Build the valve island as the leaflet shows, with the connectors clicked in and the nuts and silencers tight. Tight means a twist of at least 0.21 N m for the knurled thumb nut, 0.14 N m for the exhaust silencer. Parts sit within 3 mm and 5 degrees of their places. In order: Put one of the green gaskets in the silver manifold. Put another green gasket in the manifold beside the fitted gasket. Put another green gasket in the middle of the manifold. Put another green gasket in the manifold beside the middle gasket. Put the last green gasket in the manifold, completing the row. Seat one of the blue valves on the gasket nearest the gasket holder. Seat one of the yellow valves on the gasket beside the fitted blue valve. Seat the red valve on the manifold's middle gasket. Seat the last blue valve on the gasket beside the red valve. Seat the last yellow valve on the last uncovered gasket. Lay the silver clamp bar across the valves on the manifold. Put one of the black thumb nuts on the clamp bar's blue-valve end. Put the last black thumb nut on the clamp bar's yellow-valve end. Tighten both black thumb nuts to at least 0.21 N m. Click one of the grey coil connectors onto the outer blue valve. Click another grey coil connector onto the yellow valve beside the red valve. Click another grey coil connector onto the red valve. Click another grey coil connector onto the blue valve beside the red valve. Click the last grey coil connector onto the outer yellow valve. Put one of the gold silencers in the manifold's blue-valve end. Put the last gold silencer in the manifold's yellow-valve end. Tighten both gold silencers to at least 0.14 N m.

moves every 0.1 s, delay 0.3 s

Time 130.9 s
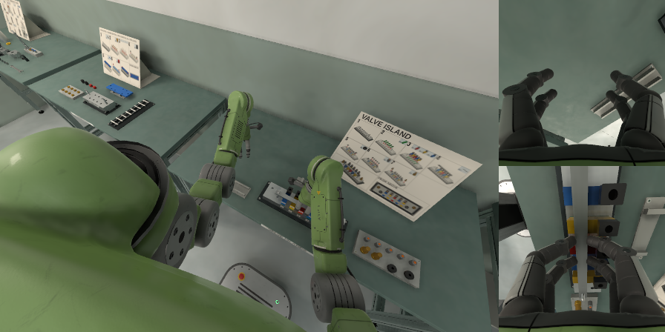C555 R554669325501600501551499586012t518486646i518514646m482514646r482486646e549628251 L491665398500600500516500401085t518550646i518449647m482450647r482550647e475618323

R500498499
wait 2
Rt500508497i500487495m500489496r500511496
Rt499500500i500499500m500499500r500501500
Rt500499500i500501500m500501500r500499500
Rt500499500i500501500m500501500r500499500
Rt500499499i500502499m500502499r500499499
Rt500498499i500502499m500502499r500498499
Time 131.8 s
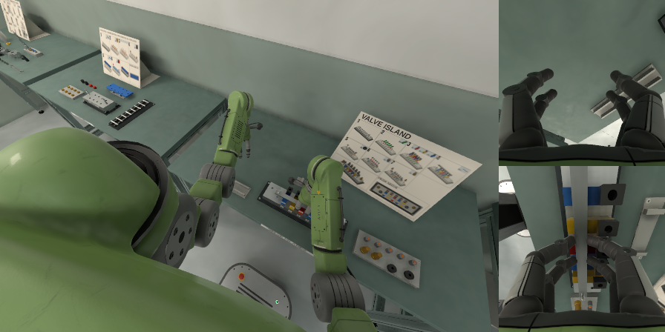C555 R553669325501600501551499586015t518484647i518515646m482515647r482484646e549628251 L491665398500600500516500401085t518550646i518449647m482450647r482550647e475618324

Rt500492500i500508500m500510500r500492500
Ri500508501r500493501
Rm500508501
Rm500505500
Ri500502500r500499500
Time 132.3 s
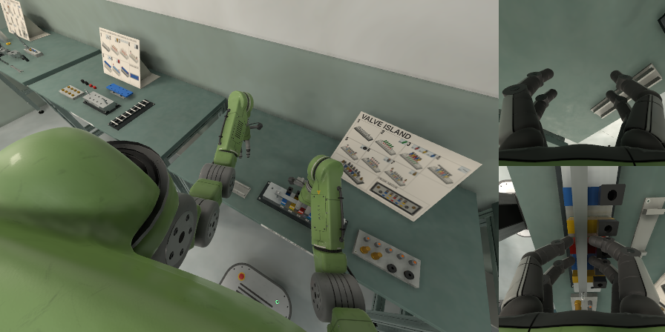C555 R553669326501600501551499586026t518478646i518520646m482521646r482479646e549628251 L491665398500600500516500401085t518550646i518449647m482450647r482550647e475618324

Rm500503500r500499500
hold
Rm500501500
hold
Rm500500501
Rm500499501
R501494498500498500500
R503486497500496501500
R508481493500488501500m500499500
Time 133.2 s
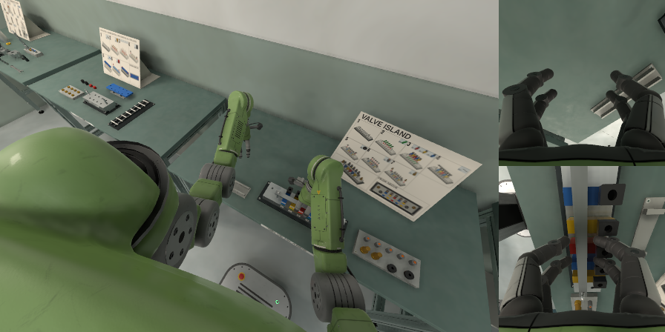C555 R553669326501600501551499586034t518475647i518525646m482527647r482475647e549628251 L491665398500600500516500401085t518550646i518449647m482450647r482550647e475618324

R516483486500476500500
R525486480499462500500m500499499
R532490475499452501500
R536493472499446501500
R538497471499443501500
